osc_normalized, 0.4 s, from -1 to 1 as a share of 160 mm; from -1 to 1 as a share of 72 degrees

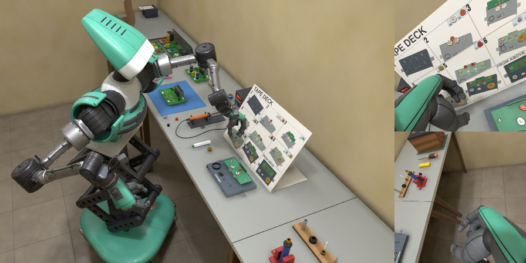R 362 -420 201, 31 73 -61, 54 -66 -52, 15, tips 15 26 124, 15 68 125, 7 44 74, -10 41 66, -22 39 59. L 542 104 135, -1 -10 -99, -63 -77 9, 26, tips 15 -26 124, 24 -67 126, 7 -67 125, -10 -40 66, -22 -39 60. Base. Camera 782 -1163 1096, -25 76 -60, 95 32 2

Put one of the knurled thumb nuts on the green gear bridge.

[0.000, 0.000, 0.000, 0.000, 0.000, 0.000, 0.68, 0.000, 0.000, 0.000, 0.000, 0.000, 0.000, 0.000, 0.000, 0.000, 0.000, 0.000, 0.000, 0.000, 0.000, 0.000, -0.340, 0.497, 0.001, 0.020, 0.007, 0.154, 0.45, 0.000, 0.000, 0.000, 0.000, 0.000, 0.000, 0.000, 0.000, 0.000, 0.000, 0.000, 0.000, 0.000, 0.000, 0.000, 0.000, 0.000, 0.000]
